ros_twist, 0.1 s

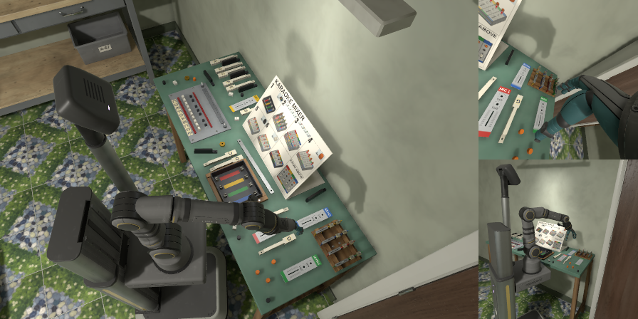R 438 -2 235, 0 0 -100, 100 0 0, 81, tips 13 -10 103, 20 89 104, 5 90 105. Base. Camera 271 -330 1247, 4 51 -86, 100 -5 1

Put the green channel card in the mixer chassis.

twist: {linear: {x: 0.003, y: 0.001, z: -0.001}, angular: {x: 0.00, y: 0.00, z: 0.00}}
gripper: {position: 0.081}
thumb: {thumb_x: 0.000, thumb_y: 0.000, thumb_z: 0.000}
index: {index_x: 0.000, index_y: 0.000, index_z: 0.000}
middle: {middle_x: 0.000, middle_y: 0.000, middle_z: 0.000}
cmd_vel: {linear: {x: 0.015, y: 0.036}, angular: {z: 0.00}}
